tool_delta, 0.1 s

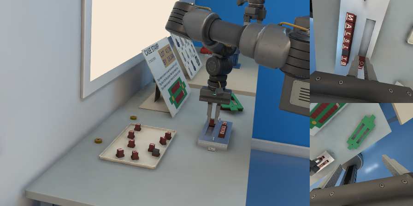R 431 228 1715, 0 100 0, 60 0 80, 110. L 254 510 1403, 0 100 0, -97 0 26, 15. Camera 561, 2 31 95, 100 -7 0

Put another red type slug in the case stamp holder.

R500500500 L497500504500500500495
